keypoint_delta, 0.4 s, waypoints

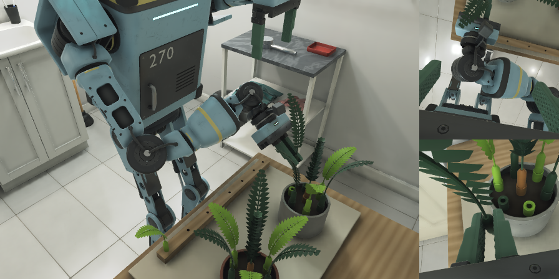R 226 578 648, 59 58 -56, -69 0 -73, 12. L 136 276 685, 0 100 0, -65 0 -76, 110. Base. Camera 730, 0 62 79, 100 0 0

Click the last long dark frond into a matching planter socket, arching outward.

R531495513455501453452501473 L500500500 B500500500
